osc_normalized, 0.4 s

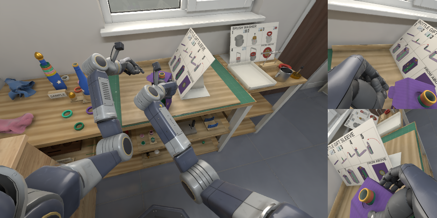R 655 81 960, 84 38 -38, 29 -92 -26, 57, tips 18 10 124, 21 82 125, 4 82 125, -12 81 121, -27 79 109. L 688 192 980, 25 -70 -67, -94 -33 0, 0, tips 21 -44 80, 17 -48 124, 6 -44 74, -10 -40 66, -22 -39 60. Base. Head 7 49. Camera 111 11 1393, 65 8 -76, 13 -99 0

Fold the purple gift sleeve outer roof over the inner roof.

[0.000, 0.000, 0.000, 0.000, 0.000, 0.000, -0.15, 0.000, 0.000, 0.000, 0.000, 0.000, 0.007, 0.000, 0.000, 0.000, 0.000, 0.000, 0.000, 0.000, 0.000, 0.000, 0.011, -0.025, -0.008, 0.028, 0.007, 0.000, 1.00, 0.000, 0.000, 0.000, 0.000, 0.000, 0.000, 0.000, 0.000, 0.000, 0.000, 0.000, 0.000, 0.000, 0.000, 0.000, 0.000, 0.000, 0.000, 0.000, 0.000]
